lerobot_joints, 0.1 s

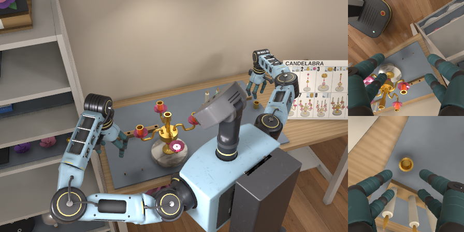R joints 98 74 -115 48 103 -79 -124, 427 -655 106, 0 0 -100, -12 99 0, 40, tips 19 -28 131, 19 28 131, -19 28 131, -19 -28 131. L joints 125 62 -91 115 -61 104 93, 383 219 360, 6 -9 -99, 81 58 0, 65, tips 18 40 131, 19 -41 131, -19 -40 131, -19 40 131. Torso joints 647. Base. Camera -411 583 1285, 57 -46 -68, -65 -76 -3
{"right_j1.pos": 98.3, "right_j2.pos": 73.9, "right_j3.pos": -114.5, "right_j4.pos": 48.4, "right_j5.pos": 102.6, "right_j6.pos": -79.1, "right_j7.pos": -124.3, "right_grip.pos": 36, "right_thumb_x.pos": 18.7, "right_thumb_y.pos": -28.2, "right_thumb_z.pos": 130.6, "right_index_x.pos": 18.6, "right_index_y.pos": 28.1, "right_index_z.pos": 131.1, "right_middle_x.pos": -18.6, "right_middle_y.pos": 27.6, "right_middle_z.pos": 130.9, "right_ring_x.pos": -18.6, "right_ring_y.pos": -27.9, "right_ring_z.pos": 130.8, "left_j1.pos": 124.9, "left_j2.pos": 62.0, "left_j3.pos": -90.5, "left_j4.pos": 114.7, "left_j5.pos": -61.5, "left_j6.pos": 103.7, "left_j7.pos": 93.4, "left_grip.pos": 58, "left_thumb_x.pos": 18.4, "left_thumb_y.pos": 40.5, "left_thumb_z.pos": 130.8, "left_index_x.pos": 18.6, "left_index_y.pos": -40.6, "left_index_z.pos": 131.1, "left_middle_x.pos": -18.6, "left_middle_y.pos": -40.5, "left_middle_z.pos": 131.2, "left_ring_x.pos": -18.6, "left_ring_y.pos": 40.2, "left_ring_z.pos": 131.1, "t1.pos": 647.0, "forward.pos": 0.0, "left.pos": 0.0, "turn_left.pos": 0.0}

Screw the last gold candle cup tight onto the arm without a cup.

{"right_j1.pos": 97.5, "right_j2.pos": 73.6, "right_j3.pos": -114.6, "right_j4.pos": 48.0, "right_j5.pos": 103.2, "right_j6.pos": -78.5, "right_j7.pos": -124.5, "right_grip.pos": 36, "right_thumb_x.pos": 18.7, "right_thumb_y.pos": -28.0, "right_thumb_z.pos": 130.5, "right_index_x.pos": 18.6, "right_index_y.pos": 28.1, "right_index_z.pos": 131.2, "right_middle_x.pos": -18.6, "right_middle_y.pos": 27.7, "right_middle_z.pos": 131.0, "right_ring_x.pos": -18.6, "right_ring_y.pos": -27.5, "right_ring_z.pos": 131.1, "left_j1.pos": 124.9, "left_j2.pos": 62.0, "left_j3.pos": -90.5, "left_j4.pos": 114.7, "left_j5.pos": -61.5, "left_j6.pos": 103.7, "left_j7.pos": 93.4, "left_grip.pos": 59, "left_thumb_x.pos": 18.8, "left_thumb_y.pos": 40.9, "left_thumb_z.pos": 130.7, "left_index_x.pos": 18.6, "left_index_y.pos": -41.4, "left_index_z.pos": 131.1, "left_middle_x.pos": -18.6, "left_middle_y.pos": -40.2, "left_middle_z.pos": 131.2, "left_ring_x.pos": -18.6, "left_ring_y.pos": 39.9, "left_ring_z.pos": 131.1, "t1.pos": 646.9, "forward.pos": 0.0, "left.pos": 0.0, "turn_left.pos": 0.0}
